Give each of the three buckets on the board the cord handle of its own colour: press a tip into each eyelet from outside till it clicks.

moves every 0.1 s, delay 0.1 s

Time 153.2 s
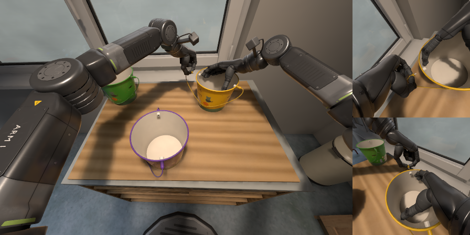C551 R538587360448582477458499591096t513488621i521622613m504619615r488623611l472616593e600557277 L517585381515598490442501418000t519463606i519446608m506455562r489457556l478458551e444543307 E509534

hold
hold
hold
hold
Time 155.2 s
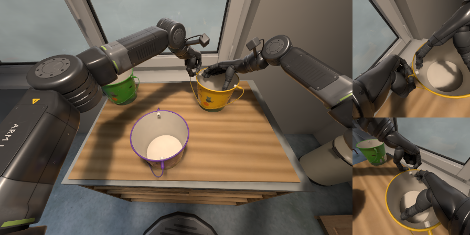C551 R539587360448582477459499591096t512487621i521621613m504619615r488622611l472616593e601557276 L522584377514599491446500416000t516463605i519446608m506455562r489457556l478458551e444541307 E509534

L510499493
hold
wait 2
L504500496
L500500499
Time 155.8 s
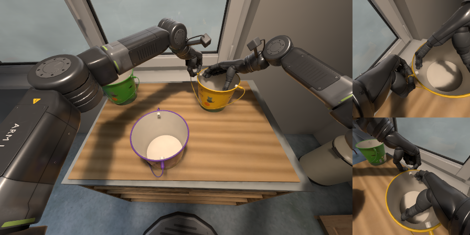C551 R539587360448582477459499591096t511487620i521620614m504618616r488622612l472616594e601557276 L523584377514599491446500416000t516463605i519446608m506455562r489457556l478458551e445541307 E509534

L496499502
L491499505
L488499507
L486500508t504482489i505519485
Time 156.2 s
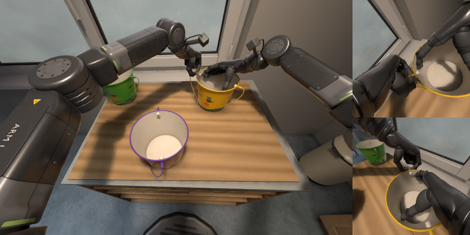C551 R539587360448582477459499591096t512487620i521621614m504618615r488622612l472616594e600557276 L520584378514599491446500416000t518463606i519446608m506455562r489457556l478458551e444542307 E509534

L488499506t503486493i503515489m500499499r500499499l500500499
L489499505t502491496i502511492
L493499503
Li502511492l501500500
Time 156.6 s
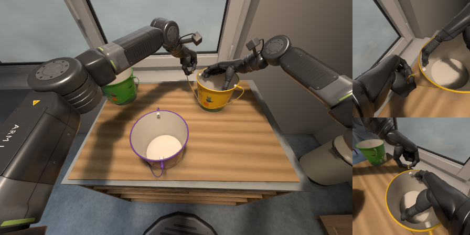C551 R539587360448582477459499591096t512487621i521621614m504618615r488622612l472616593e600557276 L516584381514599491446500416000t518463606i520446608m506454561r490456555l478458550e443543307 E509534

hold
hold
Lm500501501r500500501l500500501
L500499498
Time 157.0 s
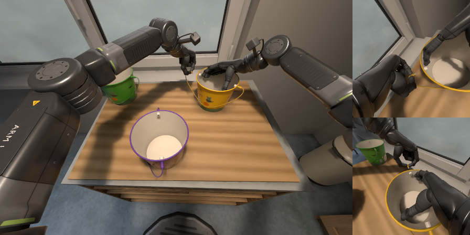C551 R539587360448582477459499591096t512487621i521621613m504618615r488622612l472616593e600557276 L516584381514599491446500416000t518463606i519446608m506454562r490456555l478458550e443543307 E509534

L503499497
L505499495500499500500
L508499493501499501500e504495500
L507499493
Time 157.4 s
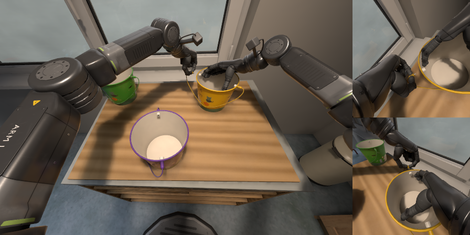C551 R539587360448582477459499591096t512487621i521621614m504618615r488622612l472616593e600557276 L518584380514599491447500415000t518463606i519446608m506455562r490456556l478458551e443542307 E509534

R498504498 L507499494500499500500
L505500495
L505500496
L503500496
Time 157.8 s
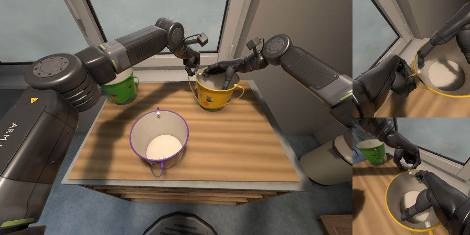C551 R539586360448582477459499591096t512487621i521621613m504618615r488622612l472616593e600557276 L521584378514599491447500415000t518463606i519446608m506455562r490456556l478458551e444541307 E509534

L501499496
L499498497
L500497498
Lt501488494i503513491
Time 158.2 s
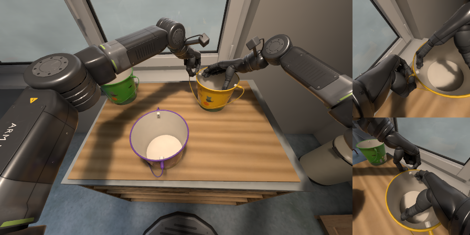C551 R539586360448582477458499591096t512487621i521621613m504618615r488622611l472616593e600557276 L521584377514599491447500415000t519463606i519446608m506455562r490456556l478458551e444540307 E509534

L501497499t502486492i504515489
Lt502483490i504517486
L502498500t502481488i505519484
L502499500t502479486i505521482
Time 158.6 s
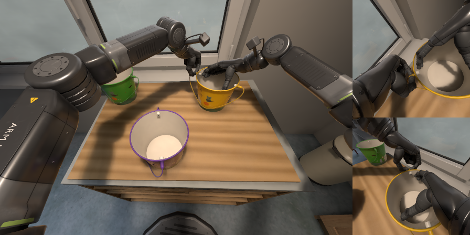C551 R539586360448582477459499591096t512487621i521621613m504618615r488622611l472616593e601557276 L521584377514599491447500415000t519463606i519446608m506455562r490456556l478458551e444540307 E509534

L501500499t503478485
hold
L500500498
L501500497
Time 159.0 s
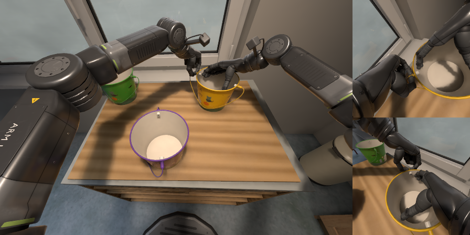C551 R539586360448582477459499591096t512487621i521621613m504618615r488622611l472616593e601557276 L522584377514599491447500415000t518463606i519446608m506455562r490456556l478458551e444541307 E509534

L502499496
L504498495
L506498494
L508498493
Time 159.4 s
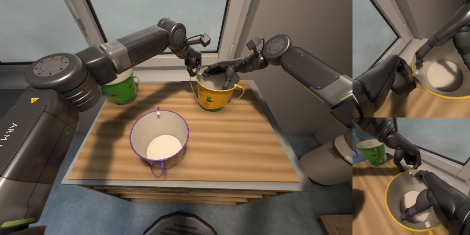C551 R539586360448582477459499591096t512487621i521621613m504618615r488622611l472616593e601557276 L522584377514599491448500415000t518462606i519446608m506455562r490456556l478458551e444540307 E509534

L509498492
L509498492
hold
hold
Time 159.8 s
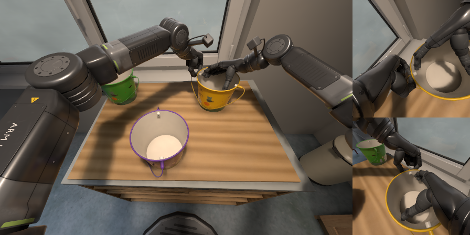C551 R539586360448582477458499591096t512487620i521621614m504618616r488622612l472616593e601557276 L523584376514599492448500415000t517462606i519446608m506455562r490456556l478458551e445540307 E509534

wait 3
L503498497
L501498499
L499498500
L497498501
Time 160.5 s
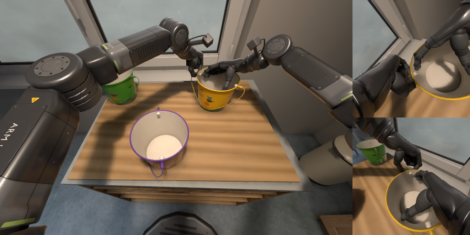C551 R539586360448582477458499591096t512487620i521621614m504618616r488622612l472616594e601557276 L523584376514599491447500415000t518462606i519446608m506455562r490456556l478458551e445541307 E509534

hold
hold
hold
Rt503490497i500492507m500494507r499492506l499494505 Lt503484490i504517486
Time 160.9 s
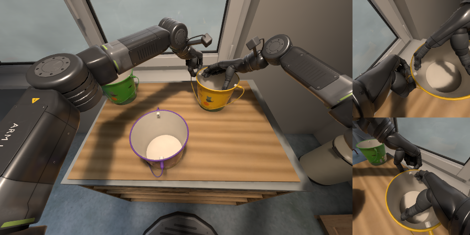C551 R538586360448582477458499591096t512487621i521621614m504618615r488622612l472616593e600557276 L523584376514599491447500415000t518463606i519446608m506455562r490456556l478458551e444541307 E509534

Rt503510503i500482510m500488508r499485510l500489508 Lt501494497i501507496
Rt502528504i500475510m500484507 Lt500501500i500499500
Rt501543502i499473506m500484503 Lt500501500
Rt501537499i499479504m500487502r500498501 Lt500502500i500498500
